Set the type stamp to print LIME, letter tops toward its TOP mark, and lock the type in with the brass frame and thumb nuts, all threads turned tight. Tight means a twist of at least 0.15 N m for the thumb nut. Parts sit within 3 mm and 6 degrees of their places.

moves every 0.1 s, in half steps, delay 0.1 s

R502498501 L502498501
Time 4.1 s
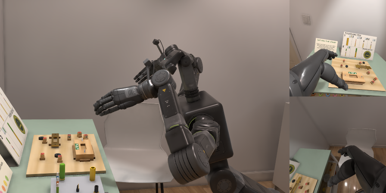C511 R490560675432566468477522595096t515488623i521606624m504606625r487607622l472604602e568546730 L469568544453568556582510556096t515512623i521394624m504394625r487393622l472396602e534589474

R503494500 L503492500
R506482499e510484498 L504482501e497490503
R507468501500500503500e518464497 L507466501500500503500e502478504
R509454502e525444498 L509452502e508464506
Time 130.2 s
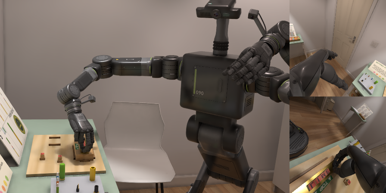C511 R444615559500600501561501421017t515531624i525563626m506562625r490541557l479541552e448545644 L557523480427568500509510599096t515512623i521394624m504394625r487393622l472396602e650549495

R502498501499582502500t501513496r500502499l500501499
R503498500500572500500
R503498500498568499500
R503498500498566499500e503482513
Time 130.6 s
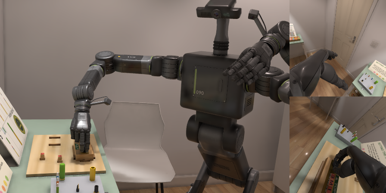C511 R444615559500600501511501401017t514530624i524563626m506562625r490543556l478542551e449541654 L557523480427568500509510599096t515512623i521394624m504394625r487393622l472396602e650549495

R502498501498564499500
R502498501500566500500t503510498i498494498m501496498
R502498501500572500500t503511497m500495498
R501498498500578500500t503512497i498493498m500494498
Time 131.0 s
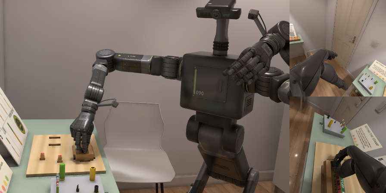C511 R444615559500600500468500405017t514530624i524563626m506563625r490543556l478542551e450539656 L557523480427568500509510599096t515512623i521394624m504394625r487393622l472396602e650549495

R500498500500588500500t503513496i499492497e491506461
R500498500502600501500
R500498500502612501500m500494497
R501498498502618501500i498492498
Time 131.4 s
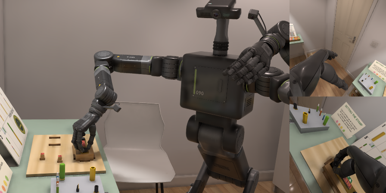C511 R444615559501600500420500440017t515530624i524562625m506562625r490543556l478542551e448540650 L557523480427568500509510599096t515512623i521394624m504394625r487393622l472396602e650549495

R501498498502620501500e492510390
R501498498502618501500
R500496500503618500500
R500498500503618500500e512522404
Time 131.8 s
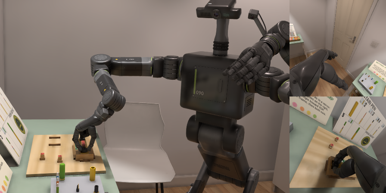C511 R444615559500600499401500514017t514530624i524562626m506562625r490543556l478542551e447543631 L557523480427568500509510599096t515512623i521394624m504394625r487393622l472396602e650549495

R502498501503604500500t502509498i499496499m500497499
R502498501503566500500t501502500i500499500m500499500
Rt501499500i500501500m500501500
Rt501499500i500501500m500501500
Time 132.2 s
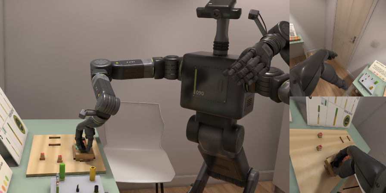C511 R444615559499600500424500565019t513529625i524563626m506563625r490543556l478542551e450547617 L557523480427568500509510599096t515512623i521394624m504394625r487393622l472396602e650549495

R503498503501482498500t501498500i500502500m500502500
R502498501500442500500t501498500i500503500m500502500
R502498501500406500500t501496500i500506500m500505500r500498502l500499502e488478565
R502498504500386500500t501498500r500499504l500499503
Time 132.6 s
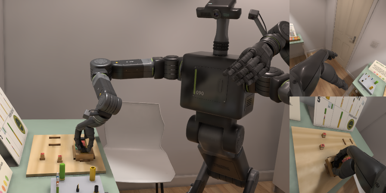C511 R444615559500600500412500547024t514526625i524566626m506566625r490543556l478542551e449546619 L557523480427568500509510599096t515512623i521394624m504394625r487393622l472396602e650549495

R502498504500384500500i500503500r500497504l501497504
R502498504500384500500r500499506l501499505e497480604
R500498503498386499500r500499503
R502498501498384499500r500500502l500500503
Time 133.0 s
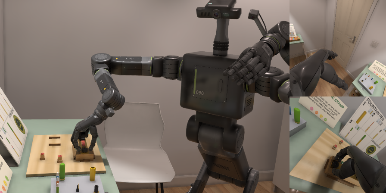C511 R444615559500600501404500472030t515524624i524570626m506569625r490540562l479539556e447542636 L557523480427568500509510599096t515512623i521394624m504394625r487393622l472396602e650549495

R500498503498388499500r500500502
R499496502497400500500l500500502e513484566
R499498502498410499500r500500502
R500498500498420499500r500500502
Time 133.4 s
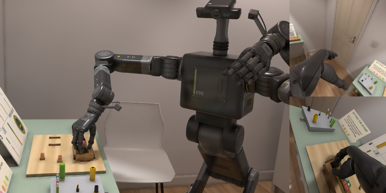C511 R444615559500600501445500416030t515524624i524570626m506569625r490540564l478539559e449540653 L557523480427568500509510599096t515512623i521394624m504394625r487393622l472396602e650549495

R497498500498428499500
R497496500498434499500
R497498500500438500500
R498498499499436502500
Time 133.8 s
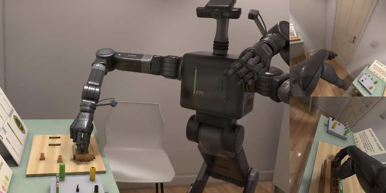C511 R444615560500600501490501401030t515524624i524570626m506569625r490540566l478540559e450538656 L557523480427568500509510599096t515512623i521394624m504394625r487393622l472396602e650549495

R500498500500434500500
R502498501500430500500
R503498500498424499500
R503498500498412499500
